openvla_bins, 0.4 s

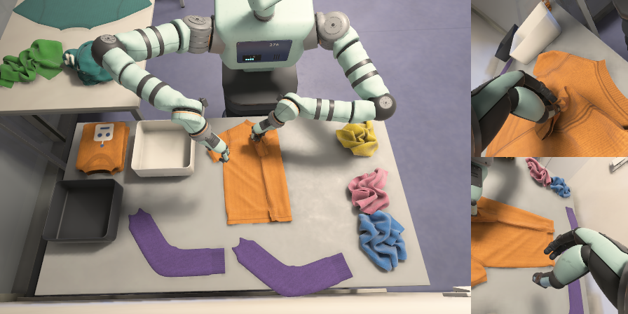R -62 -14 918, -12 34 94, 83 55 -10, 36, tips 12 15 104, 18 64 105, 3 64 106. L 94 -80 1125, 3 42 91, 96 -27 9, 0, tips 14 -35 103, 18 -48 105, 3 -47 104. Base. Camera 1797, -3 -42 -91

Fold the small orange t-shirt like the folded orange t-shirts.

128 128 128 128 128 128 115 128 128 128 128 128 128 128 128 128 134 120 113 128 128 128 0 128 127 127 127 129 128 128 128 128 128 128 128
